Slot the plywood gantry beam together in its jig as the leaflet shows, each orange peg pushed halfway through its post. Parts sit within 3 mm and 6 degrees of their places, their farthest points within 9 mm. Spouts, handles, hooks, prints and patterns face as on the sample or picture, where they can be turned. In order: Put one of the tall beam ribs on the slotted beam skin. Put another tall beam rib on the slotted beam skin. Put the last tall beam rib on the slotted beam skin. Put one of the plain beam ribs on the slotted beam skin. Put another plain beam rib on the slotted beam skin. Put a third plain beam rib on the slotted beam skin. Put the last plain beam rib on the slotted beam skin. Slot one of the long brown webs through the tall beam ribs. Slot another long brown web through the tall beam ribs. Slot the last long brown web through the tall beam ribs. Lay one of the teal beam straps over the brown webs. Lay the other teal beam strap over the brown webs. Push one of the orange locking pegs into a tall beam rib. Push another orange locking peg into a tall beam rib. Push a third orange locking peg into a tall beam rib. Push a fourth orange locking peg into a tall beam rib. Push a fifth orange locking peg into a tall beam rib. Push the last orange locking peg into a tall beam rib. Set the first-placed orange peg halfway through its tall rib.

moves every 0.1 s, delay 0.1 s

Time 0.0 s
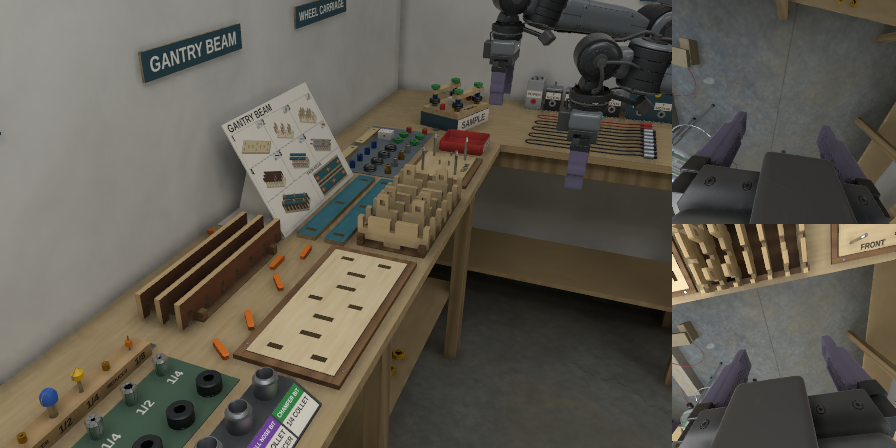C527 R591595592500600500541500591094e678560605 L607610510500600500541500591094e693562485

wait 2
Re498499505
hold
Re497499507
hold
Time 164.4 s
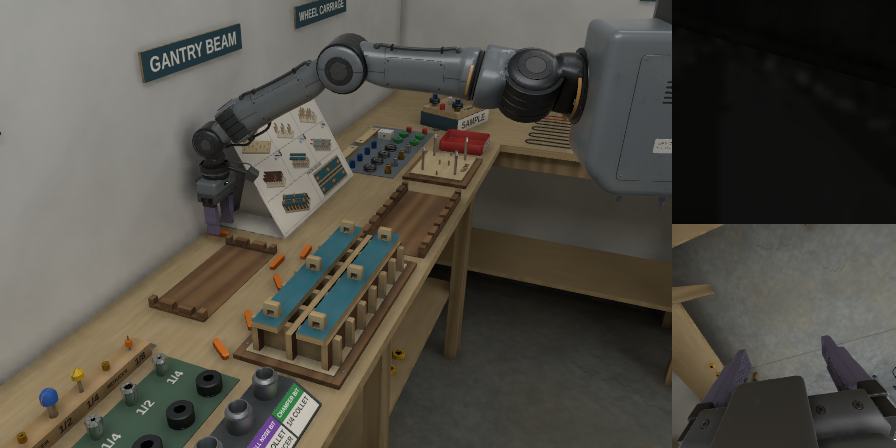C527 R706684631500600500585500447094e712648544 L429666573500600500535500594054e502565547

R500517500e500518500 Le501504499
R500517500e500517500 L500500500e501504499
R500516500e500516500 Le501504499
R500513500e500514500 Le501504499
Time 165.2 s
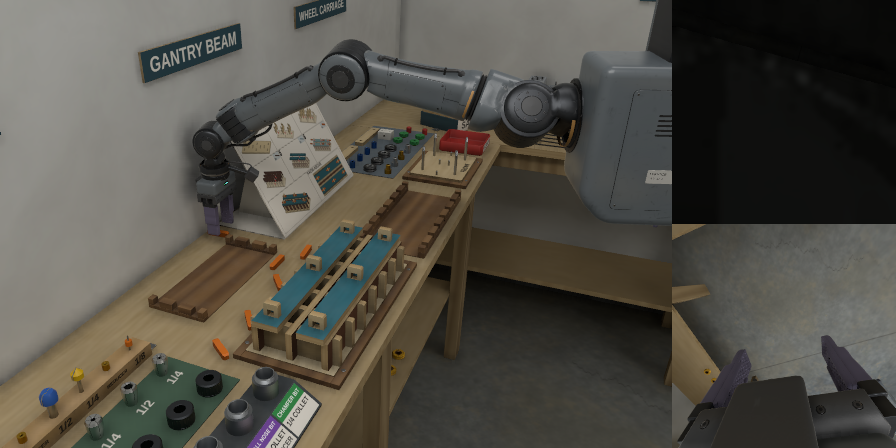C527 R706695631500600500585500447094e712659544 L429666573500600500535500594054e503568546

hold
hold
L500507500
L500514500
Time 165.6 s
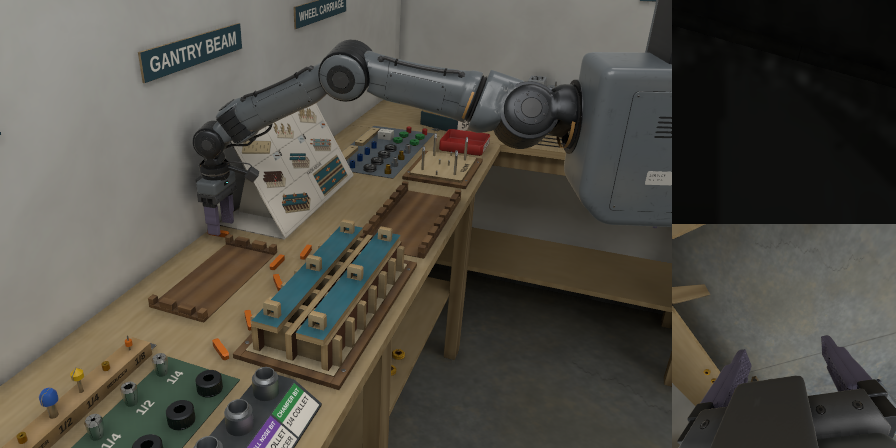C527 R706696631500600500585500447094e712660544 L429666573500600500535500594054e503568546

L500517500
L500515500e497516498
L500509500
hold
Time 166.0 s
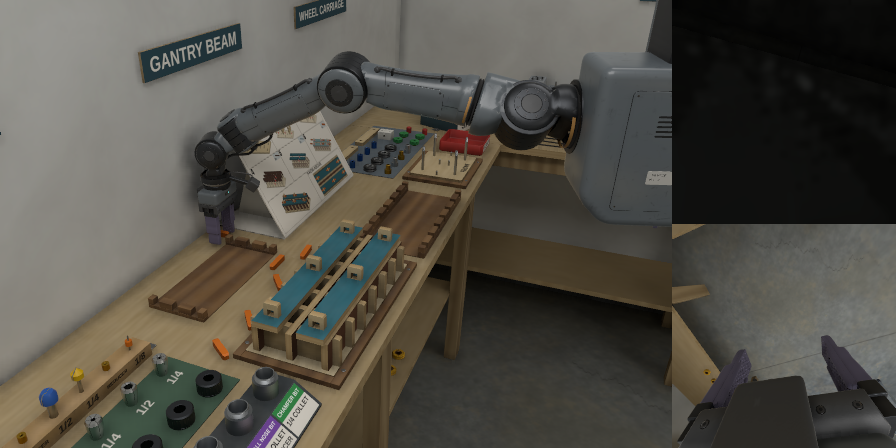C527 R706696631500600500585500447094e712660544 L429673573500600500535500594054e502573546

hold
L500500500500500500460
L500500500500500500460
L500500500500500500460
L500500500500500500460
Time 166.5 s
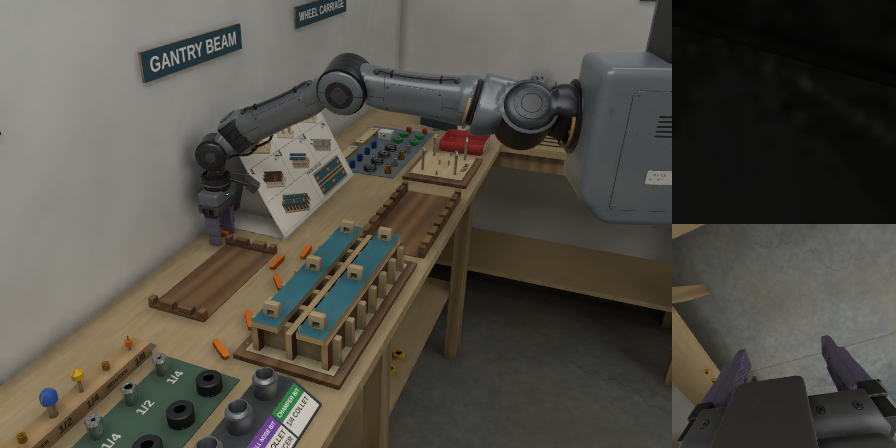C527 R706696631500600500585500447094e711659544 L429673573500600500535500594043e502574546

L500500500500500500465
hold
hold
hold
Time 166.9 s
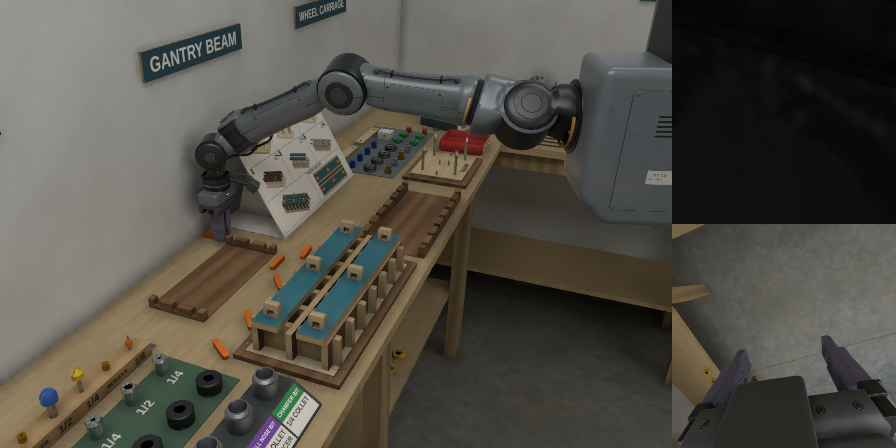C527 R706696631500600500585500447094e711659544 L429673573500600500535500594011e502574546

hold
hold
R500498500 L500498500
R500492500e501493501 L500492500e500491500
R500484500e500484501 L500484500e500483500
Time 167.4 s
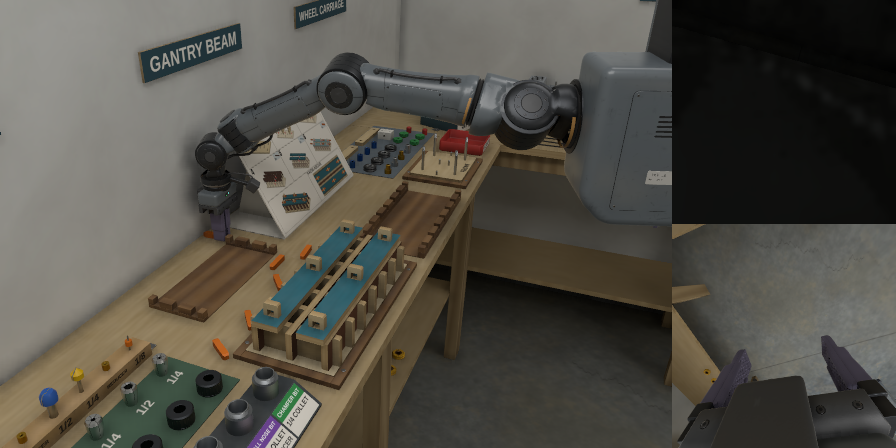C527 R706695631500600500585500447094e712659544 L429672573500600500535500594011e502574545

R500477501e500479500 L500477501e500477500
R499475500e501479501 L500475500e500476499
R499477500e501480501 L500477499e500478500
R500480500e500480500 L500479500e500480500
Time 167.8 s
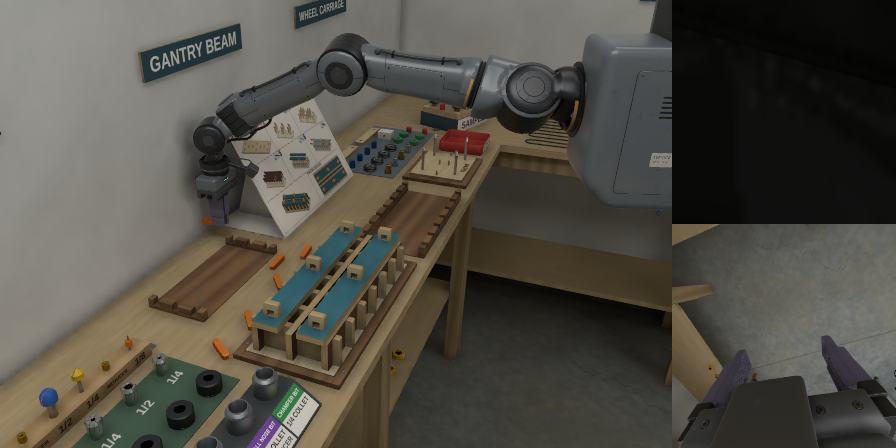C527 R706685631500600500585500447094e712651545 L429662573500600500535500594011e502565545

R500481500e500480500 L500481500e500481500
R500482500e500480499 L500482500e500481500
R500486500e498481498 L500486500e500484501
R500493499e498487498 L500493500
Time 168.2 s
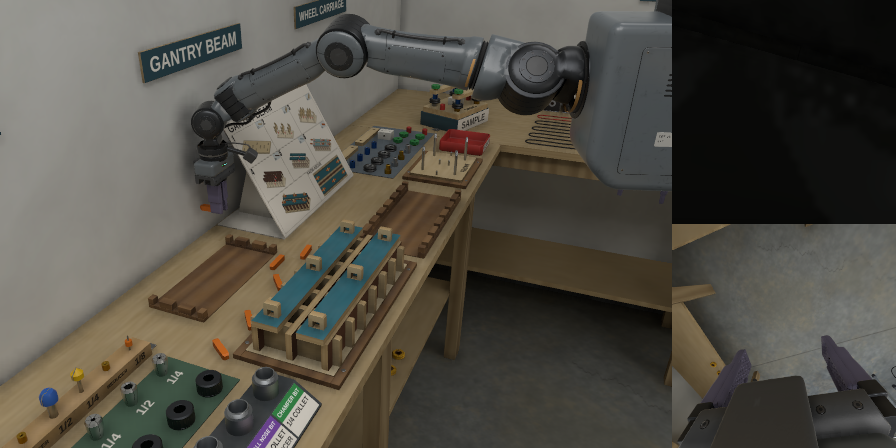C527 R706677631500600500585500447094e712643545 L429654573500600500535500594011e502556545

hold
hold
hold
hold
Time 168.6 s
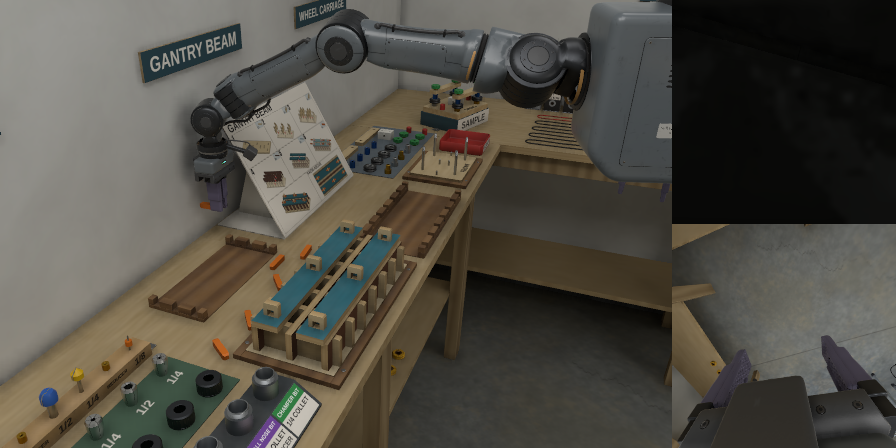C527 R706676631500600500585500447094e711639544 L429653572500600500535500594011e502554546

L506498497500504500500
L513497492500509500500e499482486
R500500500 L518496488500513500500e499477482
L522496486499515500500
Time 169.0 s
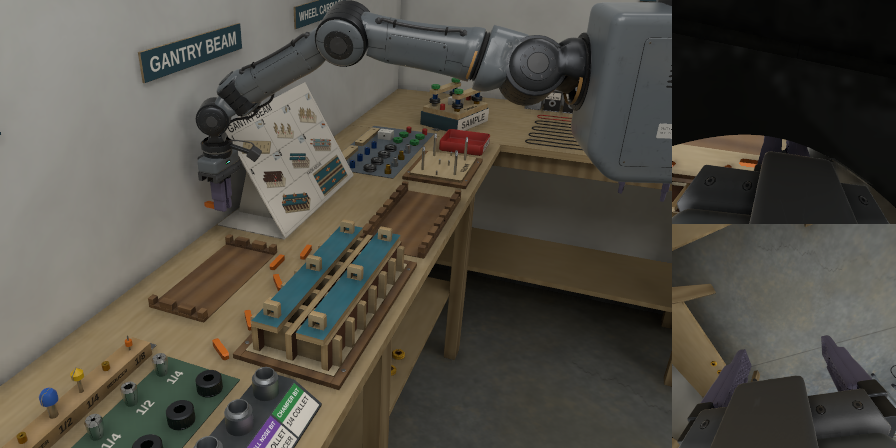C527 R706676631500600500585500447094e712639544 L433652570500600500546500589011e502547541

L523496485499515500500
L525496483500517500500
L536494476500525499500
L546492470500532499500
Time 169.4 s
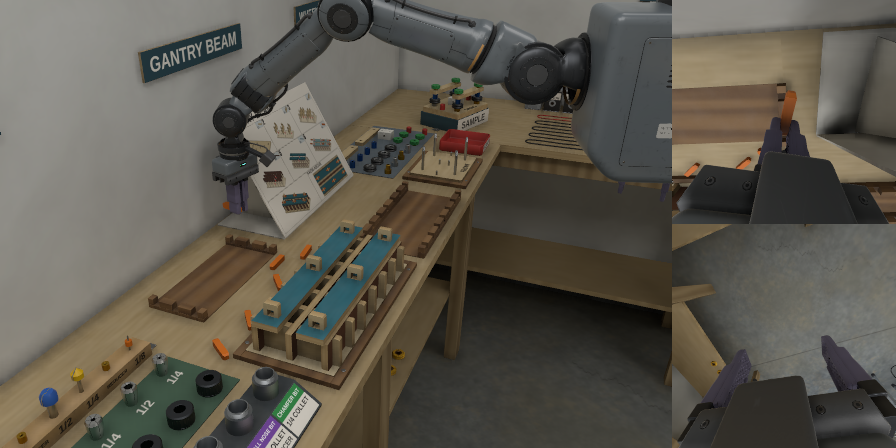C527 R706676631500600500585500447094e712639544 L446650561499600500571501571011e505532534

L551491467500535499500e521455492
L552491466500535499500e523459498
L552491467499535499500
L551491468499536499500
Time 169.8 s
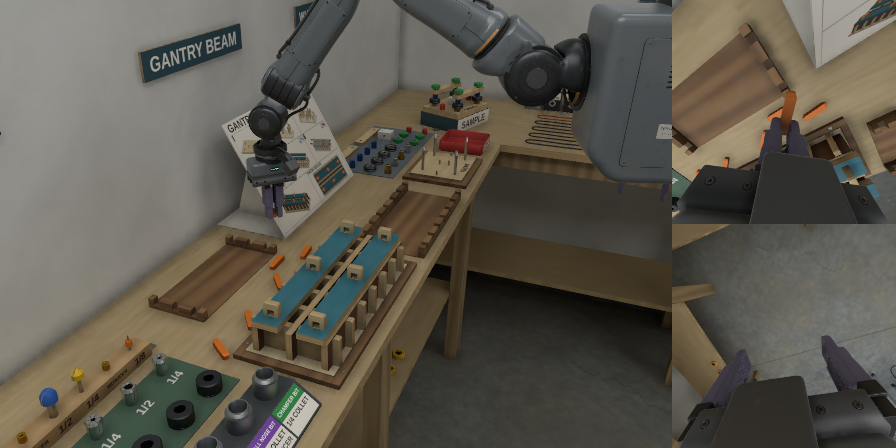C527 R706676631500600500585500447094e712639544 L468646547499600500597501525011e514514532

L550492468500535499500
L547493469500534499500
L538496475499533500500
L528500482500530500500
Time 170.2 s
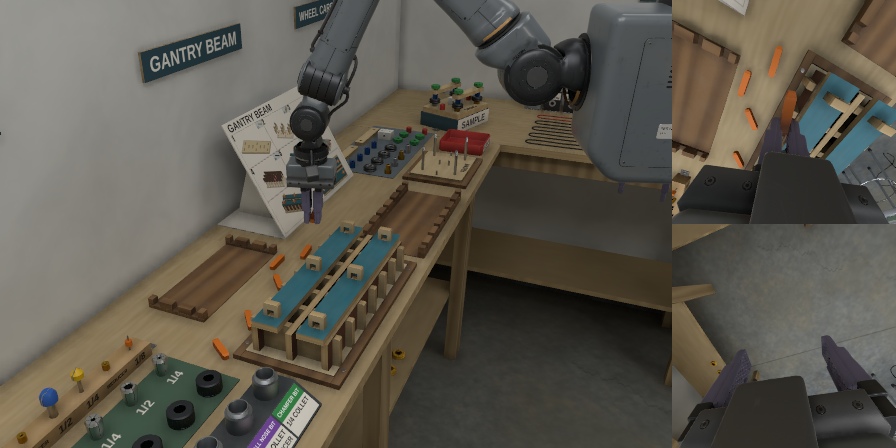C527 R706676631500600500585500447094e712639544 L486643535499600500598501480011e521506532

L522509486500518499500e499502506
L518517488
L511519492
L505516497
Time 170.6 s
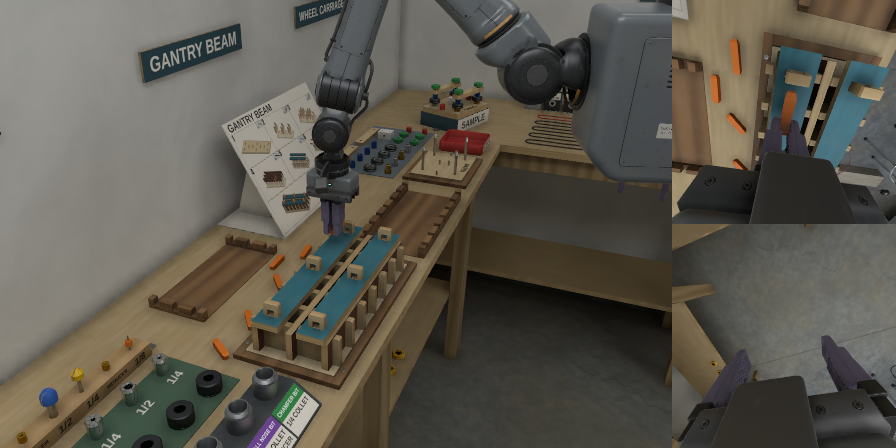C527 R706676631500600500585500447094e712639544 L496648529500600500591500459011e522506534

L501509499
L500504500
hold
hold
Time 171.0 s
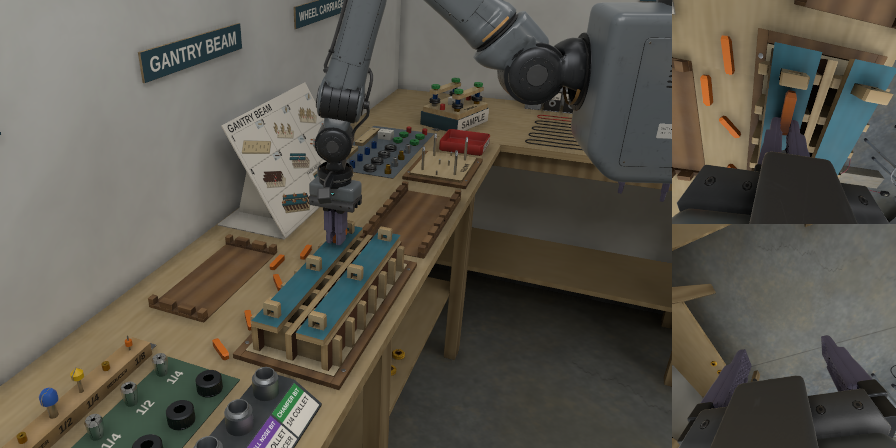C527 R706676631500600500585500447094e712639544 L496652528500600500591500459011e518509534

hold
L500502503
L502504507
L504503510
L505501512
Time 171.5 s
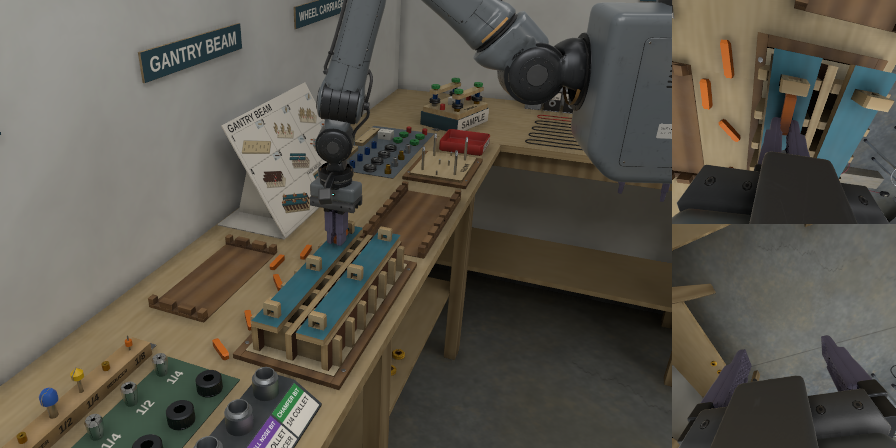C527 R706676631500600500585500447094e712639544 L497653531500600500591500459011e518510534

L505500513
L507500517
L508501519
L508501518
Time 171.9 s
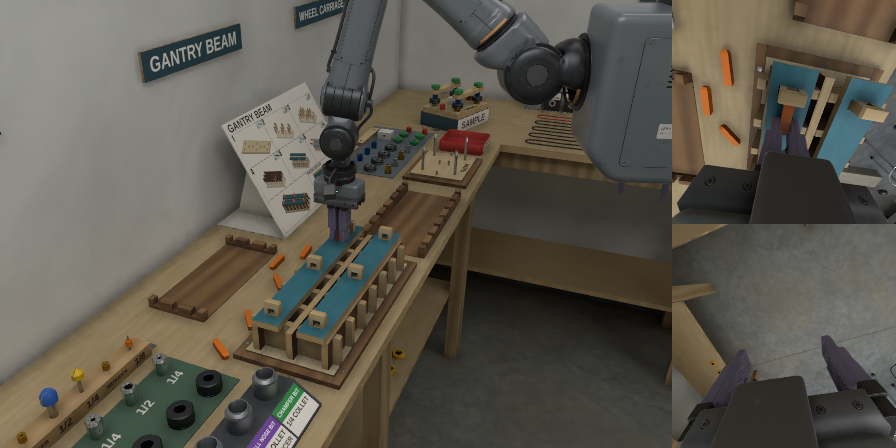C527 R706676630500600500585500447094e712639544 L499653534499600498591500459011e519509536

L506501515
L505501513
hold
hold
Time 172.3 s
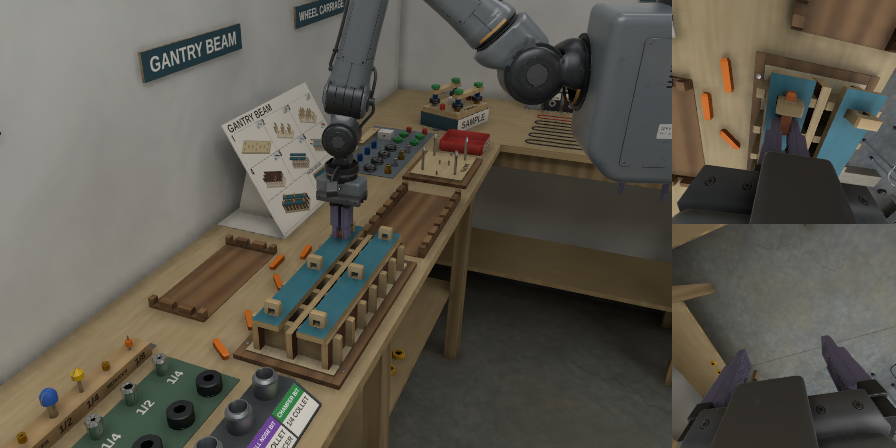C527 R706676630500600500585500447094e712639544 L499653536499600498591500459011e519509536

hold
hold
L505501512
L506501515
L506500514
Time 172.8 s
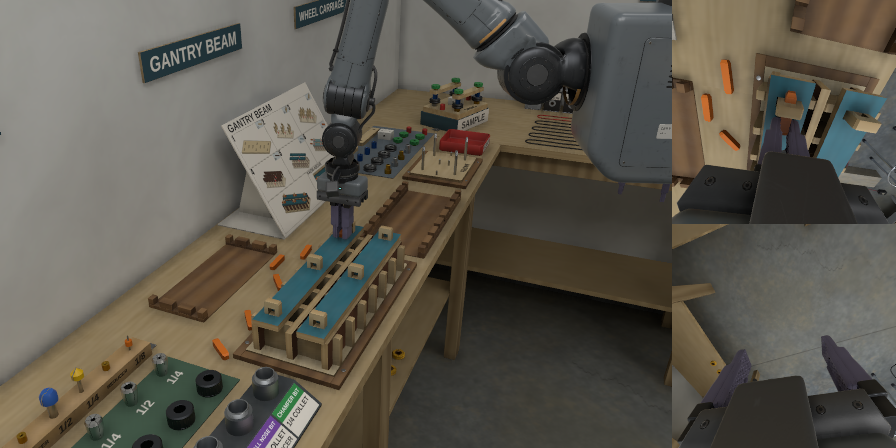C527 R706676630500600500585500447094e712639544 L500653537499600498591500459011e519509536

hold
L503500509
hold
hold
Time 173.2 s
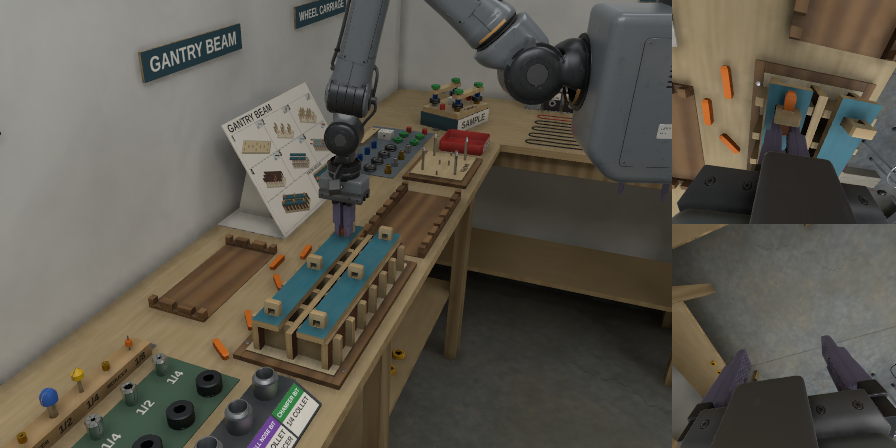C527 R706676630500600500585500447094e712639544 L501653539499600498591500459011e519509537

L501500504
L500500501
L498500497
L497500495
L497500494
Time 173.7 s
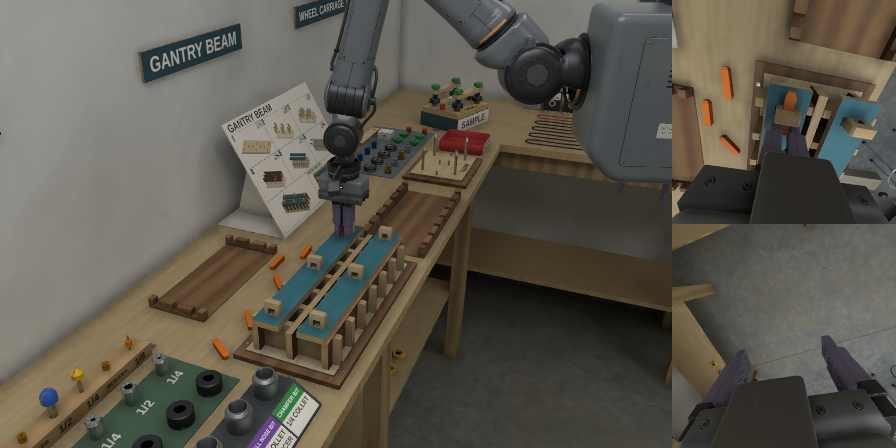C527 R706676631500600500585500447094e712639544 L500653539500600500591500459011e519509536

L498500496500500500514
hold
L498500497
hold
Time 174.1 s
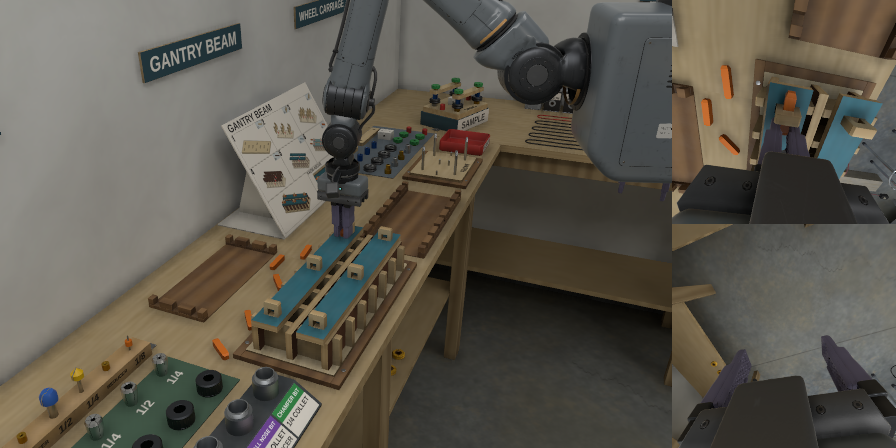C527 R706676631500600500585500447094e712639544 L500653538501600501591500459011e519509535

hold
hold
hold
hold
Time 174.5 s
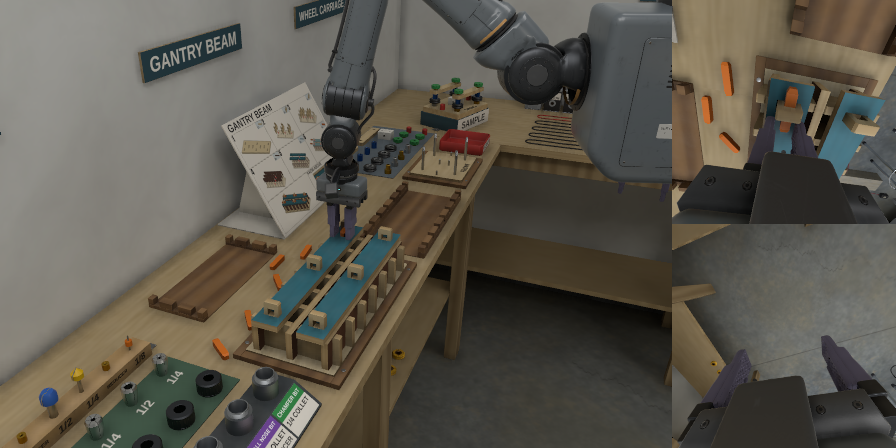C527 R706676631500600500585500447094e712639544 L500653537500600500591500459025e518509535

hold
L500491500e508493504
L500482500e514485503
L500479500
